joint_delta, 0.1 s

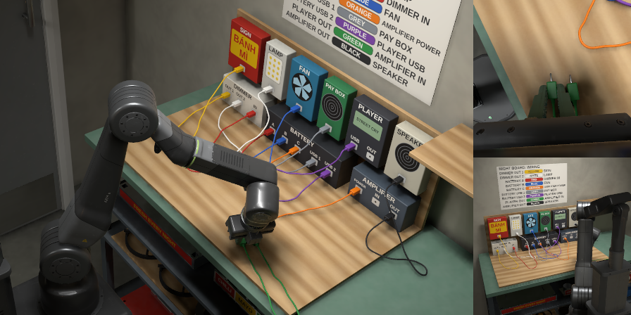R joints 29 29 87 26 69 -109, 460 -188 35, 15 38 -91, 93 -36 0, 15. Torso joints 310. Base. Camera -457 -1138 1357, 53 58 -63, 77 -63 7

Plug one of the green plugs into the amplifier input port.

R500488479497524529485 B500500500
